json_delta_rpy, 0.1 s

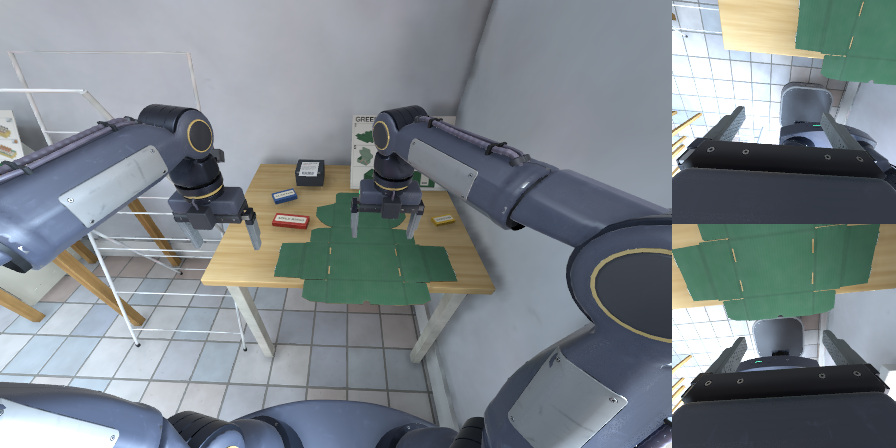R 438 -83 1049, 0 0 -100, 0 -100 0, 110. L 379 236 1066, 0 0 -100, 0 -100 0, 110. Base. Camera 55 4 1430, 73 3 -69, 4 -100 0

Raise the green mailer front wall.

{"right": {"position": {"x": 0.1, "y": -0.8, "z": -10.7}}, "left": {"position": {"x": 0.1, "y": 0.1, "z": -9.9}}}
